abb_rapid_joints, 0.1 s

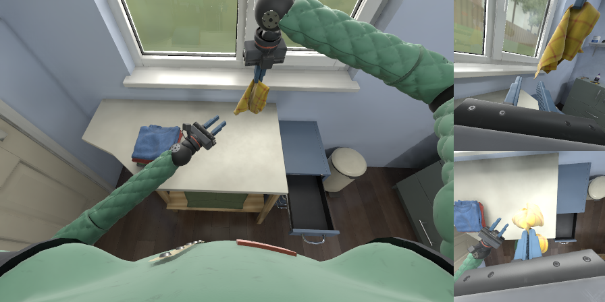R joints 71 41 -68 121 74 -102 67, 667 -102 1230, 14 2 -99, 14 -99 0, 2. L joints 7 34 -40 116 130 1 -100, 657 28 1032, 69 -71 10, -72 -70 0, 31. Torso joints 893. Base. Head 0 57. Camera 132 0 1638, 53 0 -85, 0 -100 0
T_ROB_R: MoveAbsJ [70.8,40.7,-67.8,121.5,74.3,-102.1,67.2], vmax, fine, tool0;
T_ROB_R: g_MoveTo 2.4;
T_ROB_L: MoveAbsJ [6.6,34.4,-40.2,116.1,130.3,1.2,-100.4], vmax, fine, tool0;
T_ROB_L: g_MoveTo 31.1;
Set_torso [893.0];
Set_base [0.0,0.0,0.0];
Set_head [-0.1,57.3];

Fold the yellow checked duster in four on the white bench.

T_ROB_R: g_MoveTo 4.5;
T_ROB_L: MoveAbsJ [1.5,28.7,-37.9,118.0,128.3,8.8,-106.4], vmax, fine, tool0;
Set_head [0.0,57.3];
